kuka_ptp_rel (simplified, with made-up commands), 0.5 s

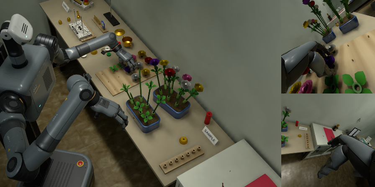R joints 68 74 -24 110 -103 100 -135, 500 -176 1260, 0 0 -100, 100 0 0, 96, tips 17 -13 122, 29 106 123, 6 107 125, -18 107 121. L joints -11 30 40 84 82 -74 -72, 401 563 804, 29 -14 -95, -85 41 -32, 55, tips 17 -11 123, 27 -83 125, 6 -82 125, -13 -40 67. Torso joints 696. Base. Camera 758 -931 2333, -12 64 -76, 98 19 1

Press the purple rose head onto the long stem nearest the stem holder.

R: PTP_REL {A1 0.06, A2 -0.02, A3 -0.01, A4 0.03, A5 0.00, A6 0.05, A7 0.05}
L: PTP_REL {A1 0.03, A2 0.01, A3 0.01, A4 -0.10, A5 0.03, A6 -0.01, A7 -0.07}
L: GRIP(41.6)
L: SET_thumb({thumb_x 0.1, thumb_y -5.6, thumb_z 0.0})
L: SET_index({index_x -0.5, index_y 6.0, index_z 0.0})
L: SET_middle({middle_x 0.0, middle_y 1.3, middle_z -0.9})
